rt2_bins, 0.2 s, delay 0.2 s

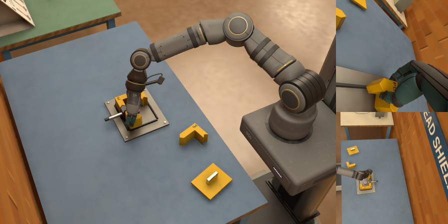R 494 -273 57, 11 -13 -99, 60 80 -4, 21, tips 15 22 104, 15 56 105, 3 54 105. Base. Camera 745 511 1082, -28 -57 -77, -90 44 0

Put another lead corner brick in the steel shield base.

0 129 125 126 127 128 129 238 128 128 128 128 128 128 128 128 128 128 128 128
